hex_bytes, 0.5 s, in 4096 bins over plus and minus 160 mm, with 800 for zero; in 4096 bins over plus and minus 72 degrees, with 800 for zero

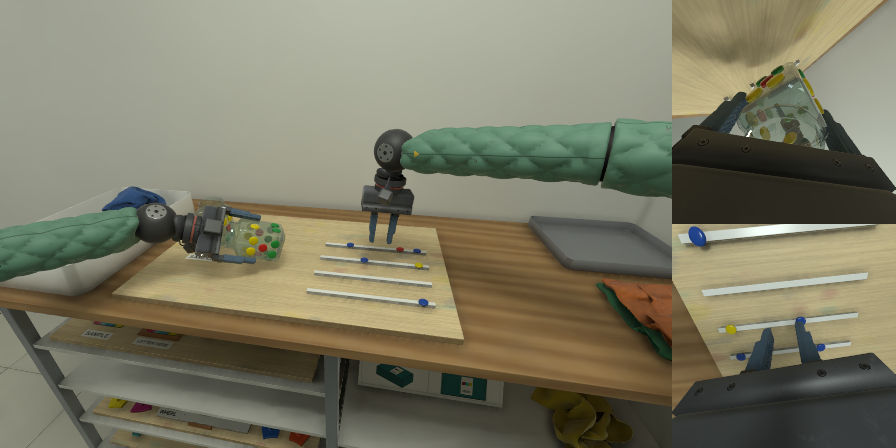R 108 356 638, -8 100 -2, -100 -8 3, 31. L -202 364 644, 89 34 29, 2 -66 75, 100. Camera 1264, 0 45 89, 100 0 0

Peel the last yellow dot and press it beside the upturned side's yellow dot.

7D5358A6B8937E88C3B737FD7FF7FA8008008002F2
